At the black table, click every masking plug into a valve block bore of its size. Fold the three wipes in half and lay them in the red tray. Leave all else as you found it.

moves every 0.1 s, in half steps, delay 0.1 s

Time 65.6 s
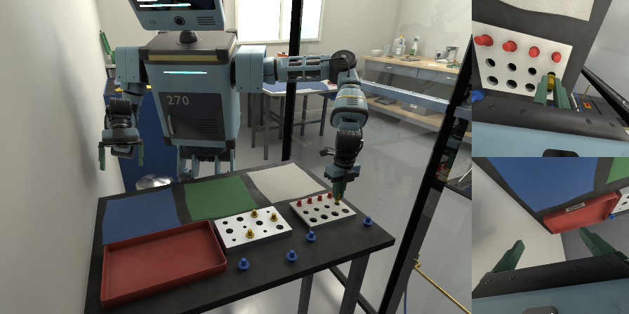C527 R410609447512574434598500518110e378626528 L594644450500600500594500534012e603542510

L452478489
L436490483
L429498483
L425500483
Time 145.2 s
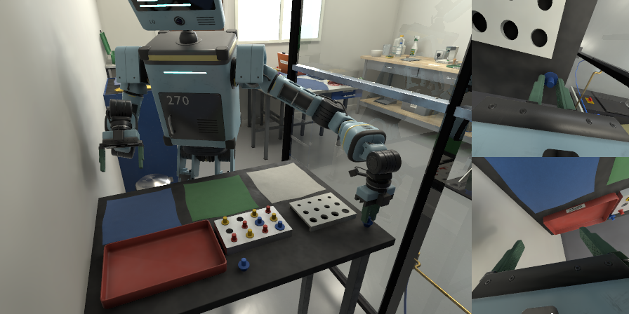C527 R410611447512574434598500518110e378627529 L612653426500600500594500535024e592583499

hold
L500500500500500500494
hold
L500500500499500502494
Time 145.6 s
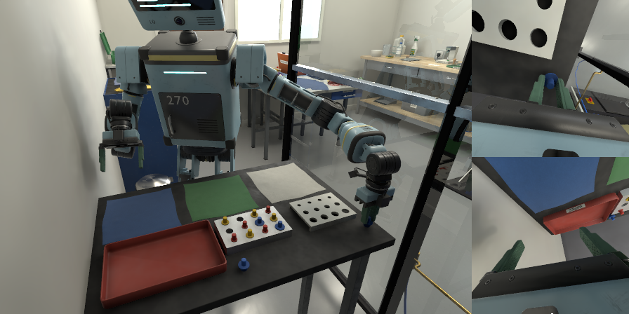C527 R410611447512574434598500518110e378627529 L612653426500600500594500535017e592583499

hold
L500500500500500500496
L500500500
L500500500500500500496
L500500500500500500504
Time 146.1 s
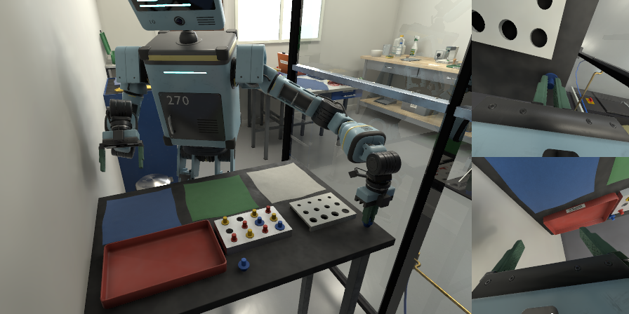C527 R410611447512574434598500518110e378627529 L612653426500600500594500535013e592583499

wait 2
L500482500
L500464500501502498500
L500450500
L493448500
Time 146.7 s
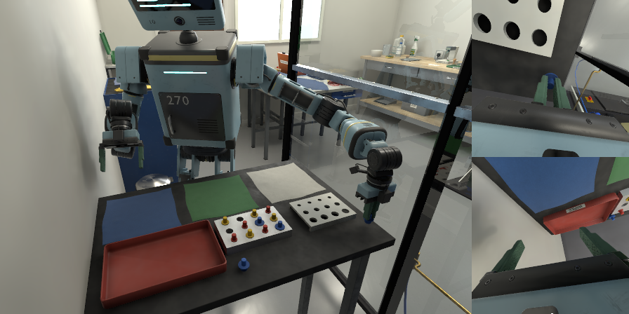C527 R410611447512574434598500518110e378627529 L612648426501600500594499534013e593581500

L477452501e517470511
L457464502
L438480502
L426494503
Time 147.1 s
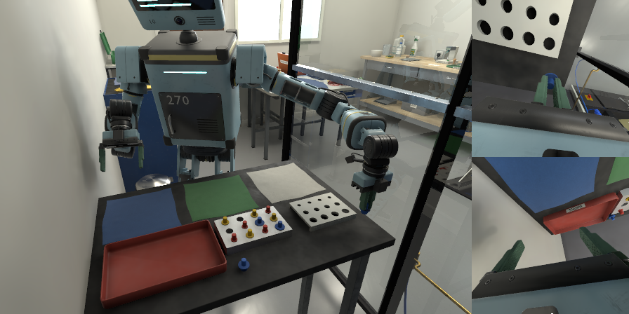C527 R410611447512574434598500518110e378627529 L606639427501600500594499534013e596576502

L418500503
L414500502
L411500503
L410500502
